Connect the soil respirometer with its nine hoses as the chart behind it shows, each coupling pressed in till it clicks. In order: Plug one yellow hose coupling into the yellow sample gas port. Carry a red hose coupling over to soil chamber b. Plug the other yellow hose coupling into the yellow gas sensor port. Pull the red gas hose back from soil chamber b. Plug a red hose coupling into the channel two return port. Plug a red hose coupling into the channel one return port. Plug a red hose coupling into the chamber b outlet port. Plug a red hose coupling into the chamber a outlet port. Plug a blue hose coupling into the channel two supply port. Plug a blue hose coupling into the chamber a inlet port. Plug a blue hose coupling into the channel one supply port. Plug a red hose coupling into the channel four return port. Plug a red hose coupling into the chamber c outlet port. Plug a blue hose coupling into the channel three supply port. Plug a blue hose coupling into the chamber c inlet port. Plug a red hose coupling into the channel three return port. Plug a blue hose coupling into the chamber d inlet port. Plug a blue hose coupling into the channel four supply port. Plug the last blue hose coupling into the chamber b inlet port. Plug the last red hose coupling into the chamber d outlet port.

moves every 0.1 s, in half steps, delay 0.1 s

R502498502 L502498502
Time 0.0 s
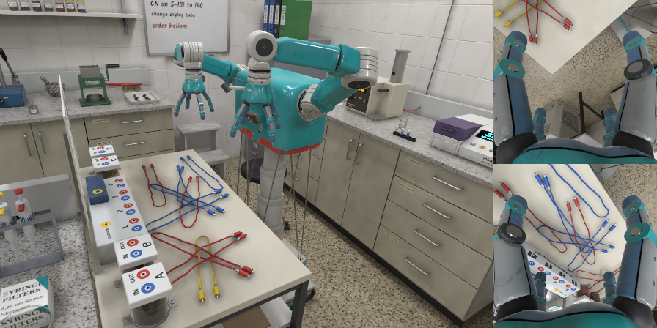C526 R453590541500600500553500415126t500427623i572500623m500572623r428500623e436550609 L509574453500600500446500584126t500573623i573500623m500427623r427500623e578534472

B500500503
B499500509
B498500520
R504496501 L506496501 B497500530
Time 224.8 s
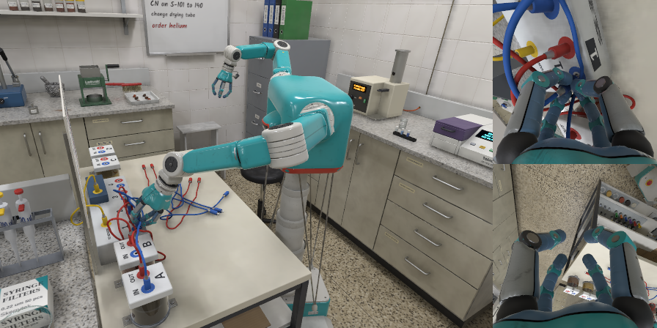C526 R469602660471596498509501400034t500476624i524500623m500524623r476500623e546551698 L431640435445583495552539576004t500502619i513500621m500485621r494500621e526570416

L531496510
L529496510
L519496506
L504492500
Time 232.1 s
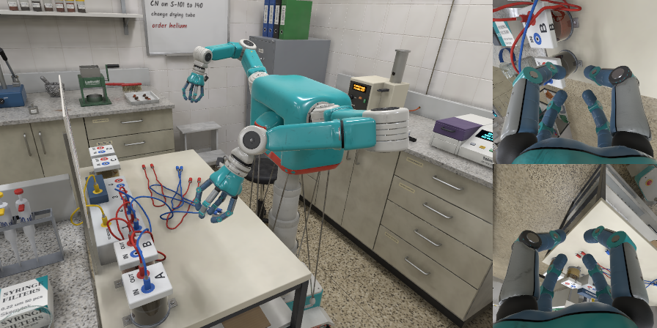C526 R430602625473596489540500408034t500476624i524500623m500524623r476500623e487551684 L486615407450584478525538589034t500524623i523500623m500476623r477500623e588558416

B510510530
R502498504 L498496502 B506511516
R503498506 L498496502 B502512505
hold
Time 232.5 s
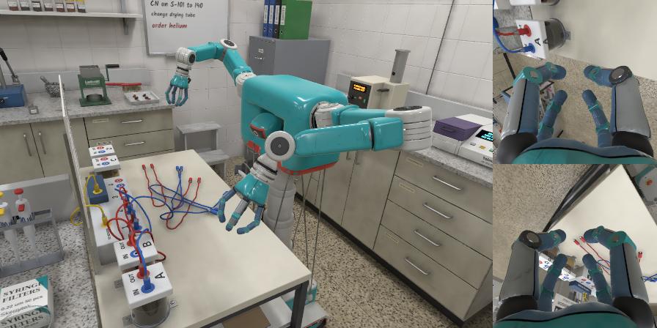C526 R420603612474596487548501412034t500476624i524500623m500524623r476500623e475550679 L495615401452584474517538591034t500524623i523500623m500476623r477500623e593558418

R504496503 L502496502
hold
hold
hold
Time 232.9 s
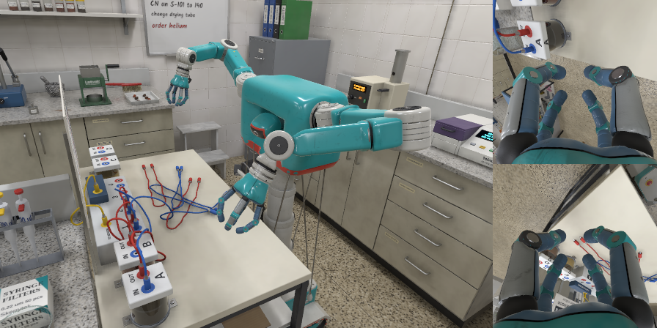C526 R420602613474596486548501412034t500476624i524500623m500524623r476500623e476550679 L495615401452584474517538591034t500524623i523500623m500476623r477500623e593558418

hold
R499502492502496502500 L511490507 B500500500
R496508480506490501500 L522482511502500498500
R494514468514478502500 L535472520503500494500
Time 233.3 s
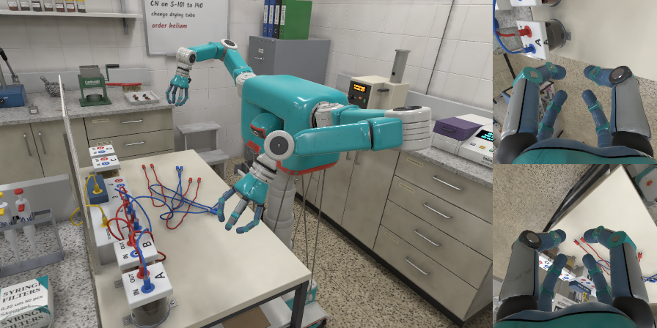C526 R420603612474596487550502413034t500476624i524500623m500524623r476500623e473551678 L497614402453584474517538591034t500524623i523500623m500476623r477500623e595557419

R493516463521468504500 L546464529505500491500
R493518461525460505500 L550464532507500489500
R493518461529456505500 L552468532506500487500
R491518459531452504500 L552472530506500487500
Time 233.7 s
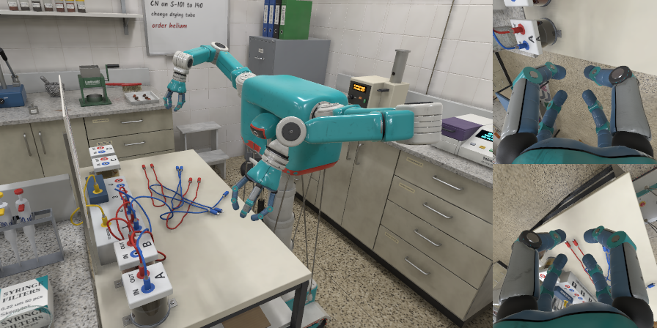C526 R418607604474597496570516430034t500476624i524500623m500524623r476500623e458556671 L506608408459588477520533592034t500524623i523500623m500476623r477500623e602555422

R491518459531452502500 L552476530508500487500
R493518461530452500500 L552482530508500487500
R493518461530452498500 L552486530508500487500
R493518461532454496500 L552490530506498487500
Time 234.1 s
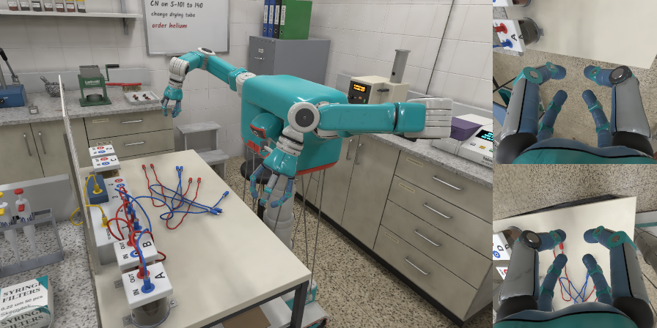C526 R416612596473596509589528464034t500476624i524500623m500524623r476500623e444562659 L518603414467593482523526594034t500524623i523500623m500476623r477500623e609553427

R493518461532454496500 L552494532505500489500
R491518461532452494500 L544496527505500491500
R493520461531452492500e462516434 L530498518
R493520461531454490500e467508431 L515498508
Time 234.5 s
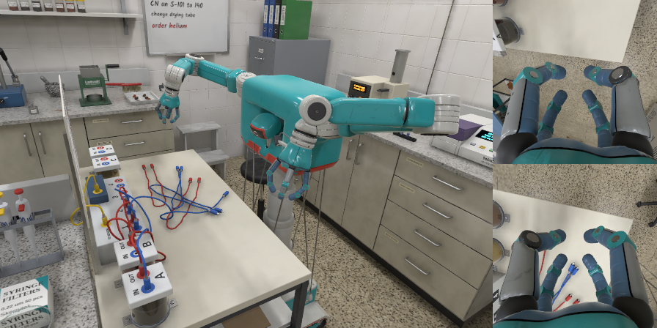C526 R414616587473594522596527504034t500476624i524500623m500524623r476500623e434566645 L528602420474595485524521595034t500524623i523500623m500476623r477500623e616553431

R493520461531456488500e473496431
R491522463531456486500e479484430 L502498500
R494524465533454486500e483482428
R494524465532456484500e487482425
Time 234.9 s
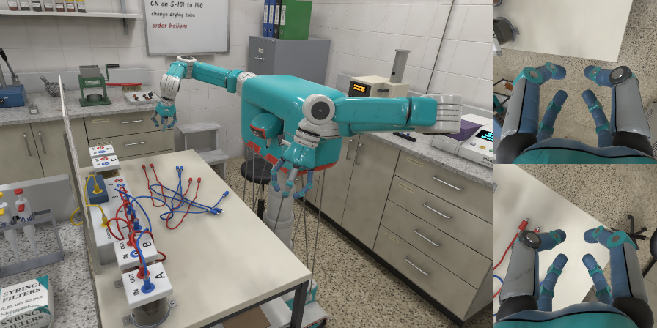C526 R411621579473590534591512541034t500476624i524500623m500524623r476500623e429564630 L529603420474595485524521595034t500524623i523500623m500476623r477500623e616553431

R494524465530456482500e489492429
R494526465530458480500e493490426
R494528468532458480500e495496426
R494528468532458478500e499496428
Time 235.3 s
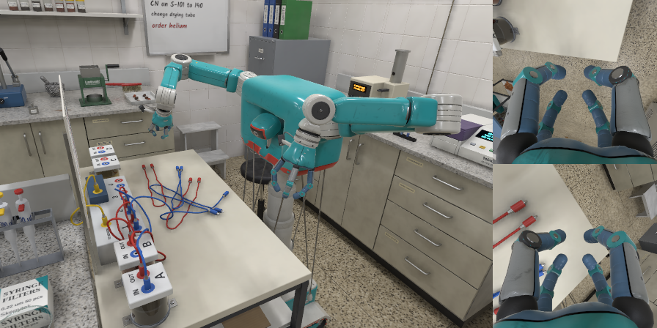C526 R410627572473584546573487567034t500476624i524500623m500524623r476500623e427562614 L529603420474595485524521595034t500524623i523500623m500476623r477500623e616553431

R494530468529460476500e501504429
R494530470526466479500e502514435
R494532470522474483500e505516441
R495532472515482488500e507512443
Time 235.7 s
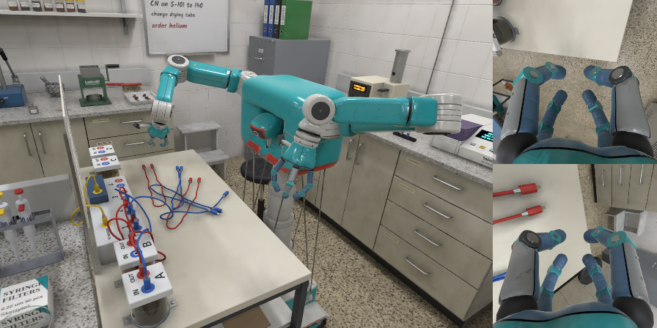C526 R408634565473578556548461579034t500476624i524500623m500524623r476500623e427564600 L529603420474595485524521595034t500524623i523500623m500476623r477500623e616553431

R497532472507490493500e507514455
R497526478502496498500
R498522484
R497510492
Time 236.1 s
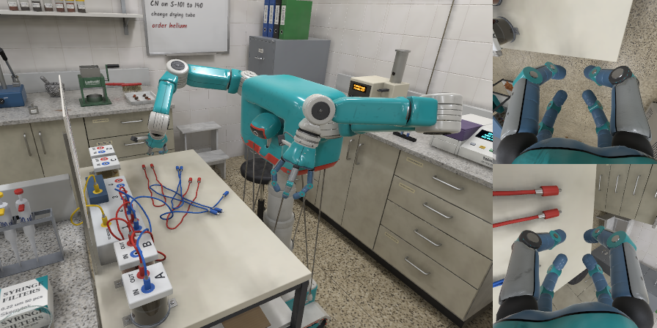C526 R407641560473577558541454579034t500476624i524500623m500524623r476500623e428567592 L529603420474595485524521595034t500524623i523500623m500476623r477500623e616553431

hold
hold
hold
R498506502
